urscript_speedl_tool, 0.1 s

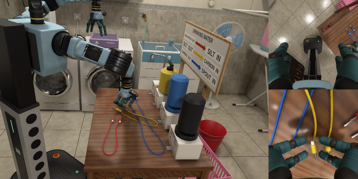R -4 635 1022, 0 100 0, -69 0 -73, 23, tips 19 -20 109, 19 19 109, -19 19 109, -19 -19 109. L -230 279 1367, 0 100 0, 82 0 -58, 112, tips 19 66 131, 19 -66 131, -19 -66 131, -19 66 131. Base. Camera 652, 4 45 89, 100 -8 0

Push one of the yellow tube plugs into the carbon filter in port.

speedl(in_tool([0.002, 0.002, 0.084, 0.00, 0.00, 0.00]), a=5) # right
rq_move(203) # right
set_thumb([0.000, 0.000, 0.000]) # right
set_index([0.000, 0.000, 0.000]) # right
set_middle([0.000, 0.000, 0.000]) # right
set_ring([0.000, 0.000, 0.000]) # right
speedl(in_tool([0.000, 0.000, 0.000, 0.00, 0.00, 0.00]), a=5) # left
rq_move(0) # left
set_thumb([0.000, 0.000, 0.000]) # left
set_index([0.000, 0.000, 0.000]) # left
set_middle([0.000, 0.000, 0.000]) # left
set_ring([0.000, 0.000, 0.000]) # left
set_base([0.000, 0.000, 0.00])
